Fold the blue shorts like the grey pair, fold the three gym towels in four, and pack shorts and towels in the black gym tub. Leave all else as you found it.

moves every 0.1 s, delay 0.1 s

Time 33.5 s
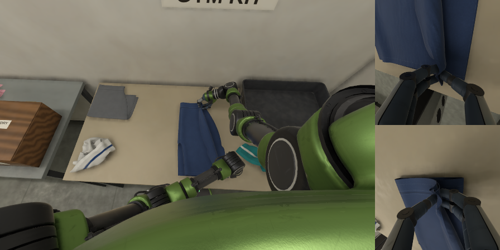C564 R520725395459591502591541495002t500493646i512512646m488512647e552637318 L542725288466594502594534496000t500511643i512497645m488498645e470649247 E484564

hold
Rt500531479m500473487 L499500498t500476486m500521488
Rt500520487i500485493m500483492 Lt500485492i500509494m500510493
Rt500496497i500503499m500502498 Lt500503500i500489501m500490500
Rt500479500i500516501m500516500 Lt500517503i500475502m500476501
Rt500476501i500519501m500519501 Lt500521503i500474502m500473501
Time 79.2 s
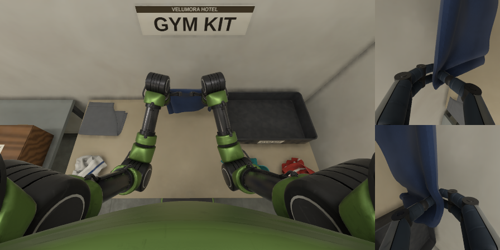C564 R527661382500564576500424564003t500489643i512510647m488509647e550646274 L477661382500564577500577436002t500508642i512489646m488488645e455646274 E500564

hold
hold
hold
B500499500
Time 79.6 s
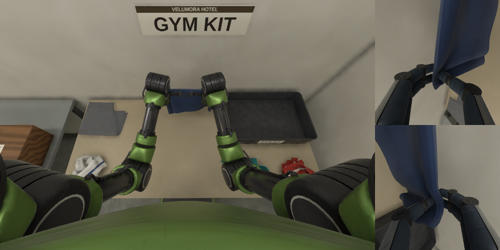C564 R527661382500564576500424564003t500489643i512510647m488509647e550646274 L477661382500564577500577436002t500508642i512489646m488488645e455646274 E500564

B500495500
B500488500
B501479500
B501471500
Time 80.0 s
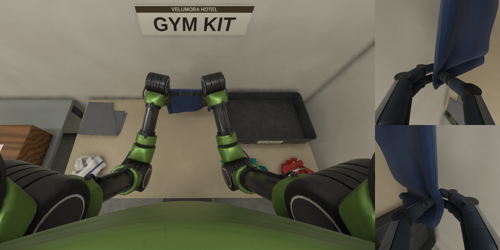C564 R528661382500564576500424564003t500489643i512510647m488509647e552646274 L478661382500564577501577436002t500508642i512489646m488488645e457646274 E500564

B501463501
B501456501
B501450501
B501445500
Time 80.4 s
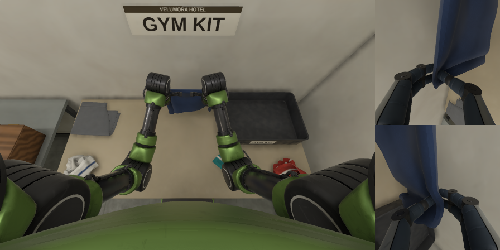C565 R528663379501564576501424564003t500489643i512510647m488509647e550648271 L477663380501564576500576436002t500508642i512489646m488488645e455648272 E500564

B502441500
B502437501
B502434501
B502432501
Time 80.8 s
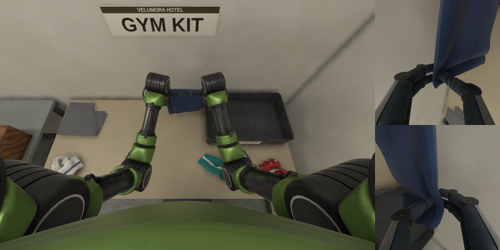C565 R527668380499564576499424564003t500489643i512510647m488509647e551653273 L476668379500564577501577436002t500508642i512489646m488488645e456653271 E500564

R502499498 B502430501
B502430501
B501431501
B502433501
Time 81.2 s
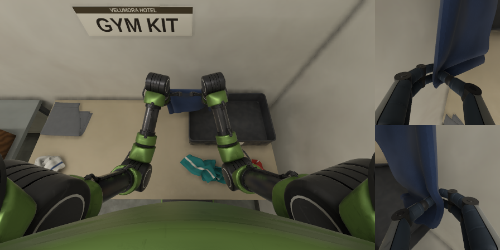C564 R526665376499564576499424564003t500489643i512510647m488509647e550650269 L475665376500564576501576436002t500508642i512489646m488488645e455650268 E500564

B502436501
B502440500
B501445500
B501450501
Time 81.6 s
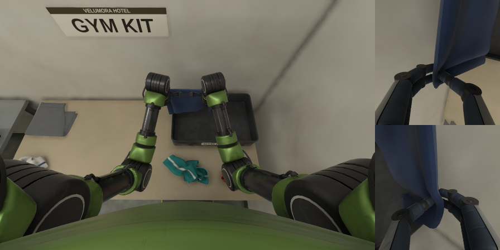C565 R526668377499564576500424564003t500489643i512510647m488509647e550652270 L476667377499564576501576436002t500508642i512489646m488488645e455653269 E500564

B501456501
B501462500
B501469500
B501477500
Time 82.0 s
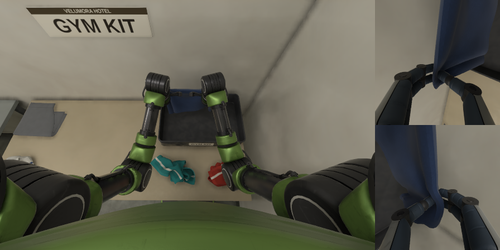C564 R526662376499564576500424564003t500489643i512510647m488509647e550646269 L476661376499564577501577436002t500508642i512489646m488488645e455647268 E500564

B500486501
hold
hold
hold
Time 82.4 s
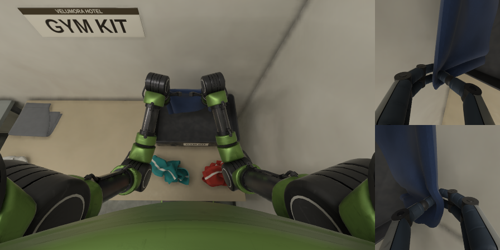C564 R525664383500565576501424564003t500489643i512510647m488509647e546648275 L474664384501564576500576436002t500508642i512489646m488488645e451649276 E500564

hold
hold
hold
hold
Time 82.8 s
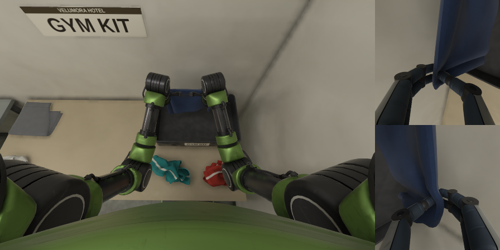C564 R525664381500564576500424564003t500489643i512510647m488509647e549649274 L475664382500564576500576436002t500508642i512489646m488488645e454649274 E500564

hold
hold
hold
hold
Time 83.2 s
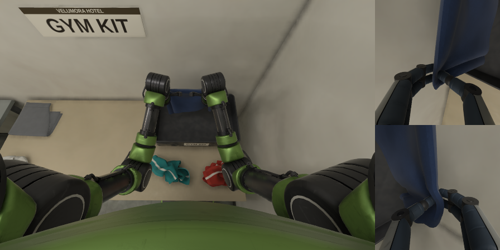C564 R526664383500564576501424564003t500489643i512510647m488509647e547649275 L475664384501564576500576436002t500508642i512489646m488488645e452649276 E500564

hold
hold
hold
hold
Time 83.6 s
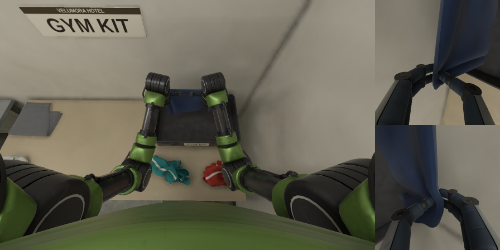C564 R525664381500564576500424564003t500489643i512510647m488509647e548649274 L474664381500564576500576436002t500508642i512489646m488488645e453649274 E500564

hold
hold
R501499500 L501499500
R503499502 L503499502
R506499504 L506499504
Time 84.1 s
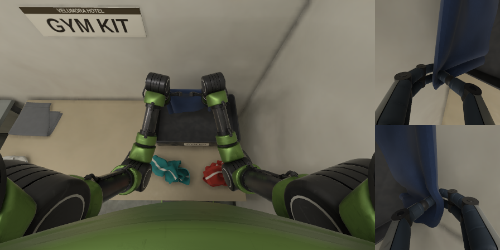C564 R525664381500564576500424564003t500489643i512510647m488509647e548649274 L474664382500564576500576436002t500508642i512489646m488488645e453649274 E500564

R508499505 L508499505
R510499507 L510499507
R511499508 L511499508
R513499509 L512499510
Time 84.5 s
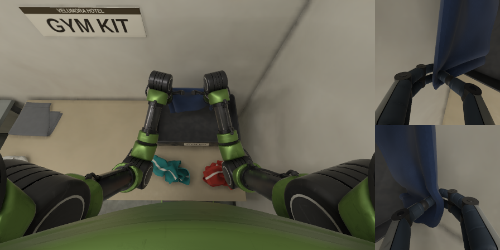C564 R527664384500564576500424564003t500489643i512510647m488509647e548649275 L477664384500564576500576436002t500508642i512489646m488488645e454649276 E500564

R514500510 L513499511
R515500512 L515499513
R516500514 L516500514
R517500515 L517500515500501500500
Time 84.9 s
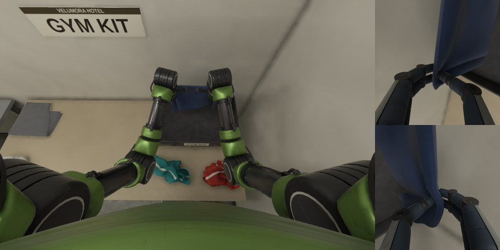C564 R532665388500564576500424564003t500489643i512510647m488509647e549648278 L482665388500564576500576436002t500508642i512489646m488488645e456647280 E500564

R517500516500501499500 L517500516
R518501517 L517500517
R517500517 L517501517
R517502516 L516501517
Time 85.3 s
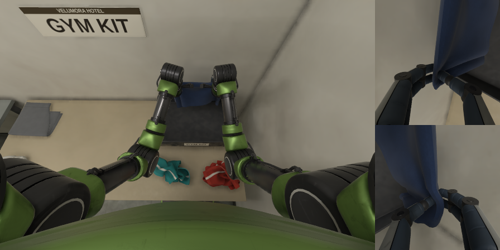C564 R538665394501565576500424565003t500489643i512510647m488509647e550646282 L488665394501565576500576435002t500508642i512489646m488488645e459644285 E500564

R516502517 L516502517
R516505518500500500500 L516505518
R516507519 L516508520499500500500
R516511519499500500500 L516511520
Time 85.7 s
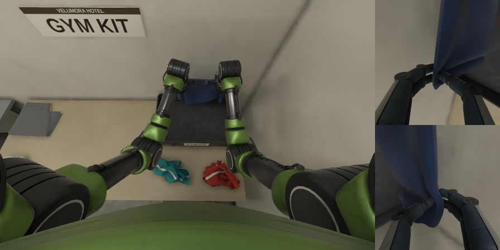C564 R544666401502565576501424565003t500489643i512510647m488509647e552644288 L494666402501565576499576435002t500508642i512489646m488488645e463640293 E500564

R516513519 L516513520499501500500
R515515518499501500500 L515515518499501500500
R513517516499501500500 L512516516
R510517513 L509517513499500500500
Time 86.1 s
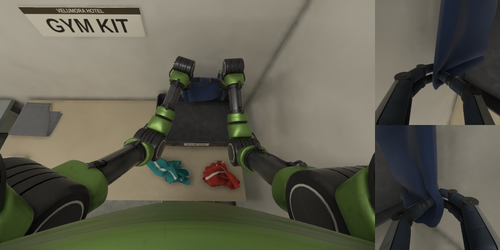C564 R551671409502566575501425566003t500489643i512510647m488509647e553641293 L501671410501566575498575434002t500508642i512489646m488488645e466635300 E500564

R507518510499500501500 L506518510499500500500
R504519507499500501500 L503520507499500500500
R501521504498500500500 L501522504498500500500
R499524502498500500500 L499524502498500500500
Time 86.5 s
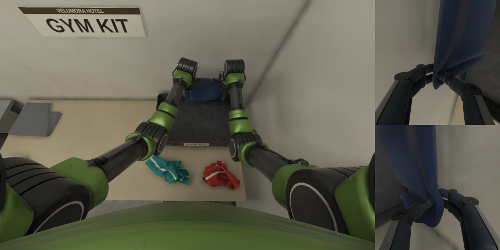C564 R553678413501567574502426567003t500489643i512510647m488509647e554639297 L503678414501567574498574433002t500508642i512489646m488488645e468632304 E500564

R499525501497500500500 L499525502497500500500
R499526501 L499526501
R500526500498500500500 L499526500497501500500
R500525497497500500500 L499524497497501500500
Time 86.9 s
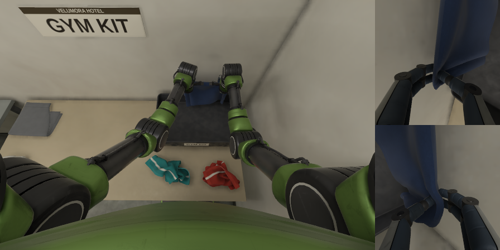C564 R553687414501570572502428570003t500489643i512510647m488509647e554638299 L503687415501569572498572431002t500508642i512489646m488488645e469629307 E500564

R500522494497500500500 L499522494497500500500
R499520488497500500500 L499521488497500500500
R499519483497500500500 L499519483497500500500
R499519479496500500500 L499518479496500500500
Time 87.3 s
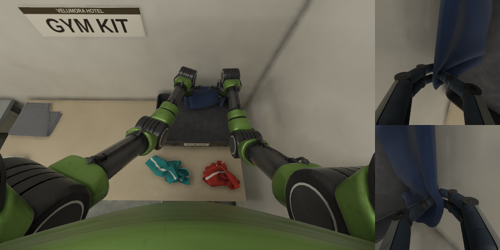C564 R553696412501572569502431572003t500489643i512510647m488509647e554638299 L503696413501572569498569428002t500508642i512489646m488488645e470628308 E500564

R499517478496500500500 L499517478496500500500
R499517479497500500500 L499517478497500500500
R499517479497500500500 L499518478497500500500
R499517479497500500500 L499517478497500500500
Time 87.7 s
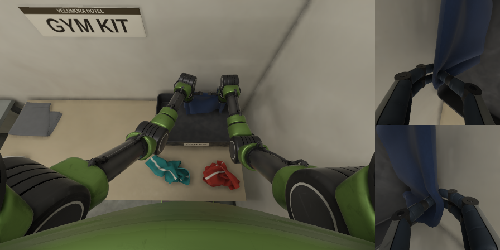C564 R553702405501575566502434575003t500489643i512509647m488509647e554640295 L503702406501575566498566425002t500508642i512489646m488488645e469631305 E500564

R499516479497500500500 L499516479497500500500
R500515479497500500500 L499515480497500500500
R500514481497500500500 L499515481497500500500
R500513482497500500500 L499514482497500500500
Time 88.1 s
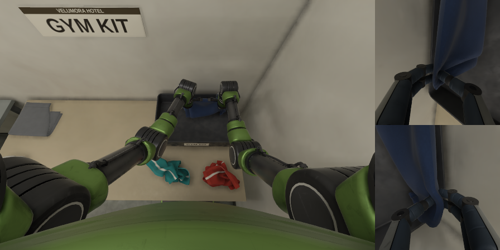C564 R553708398501578563502437577003t500489643i512509647m488509647e554643291 L503708399501577563498563423002t500508642i512489646m488488645e468634301 E500564

R499512484497500500500 L499512484497500500500
R499511486 L499510486
R499510487498500500500 L499510487498500500500
R500508489 L499508489498500500500
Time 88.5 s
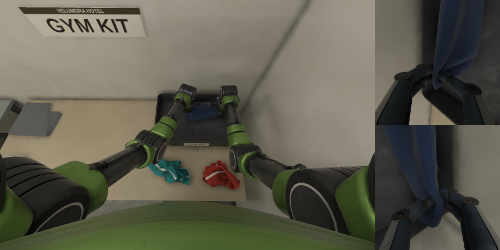C564 R552713393501580561502439580003t500489643i512509647m488509647e554644288 L503713394501579561498561421002t500508642i512489646m488489645e467636298 E500564

R500506490498500500500 L499506491
R500505492 L499505492498500499500
R499504494 L499504493
R499502496
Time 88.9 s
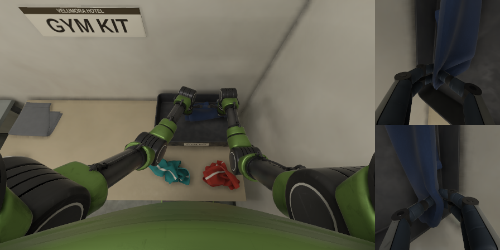C564 R553715390501581559502441581003t500489643i512509647m488509647e554645286 L503715392501581559498559419002t500508642i512489646m488489645e467637297 E500564

hold
R500499498
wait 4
L498499499
hold
hold
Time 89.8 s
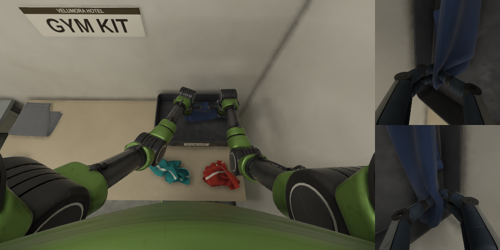C564 R552716390501581559502441581003t500489643i512509647m488509647e554645285 L502716391501581559498559419002t500508642i512489646m488489645e467638296 E500564

hold
R499501497499500499500 L499500496
R499503495 L499503494499500501500
R499506491498500500500 L499506491
R499509488498500500500 L498509488498500500500
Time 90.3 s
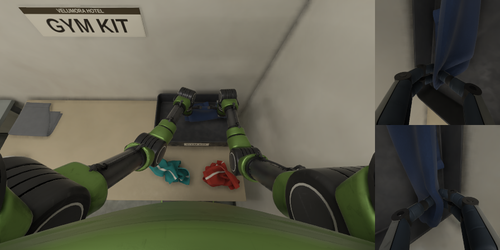C564 R552717389501581558502442581003t500489643i512509647m488509647e554645285 L502716390501581558498558419002t500508642i512489646m488489645e466638296 E500564

R499512485497500500500 L498512485497500500500
R499514483496500500500 L499514483496500500500
R499515482496500500500 L499515481496500500500
R499515481495500500500 L499516480496500500500
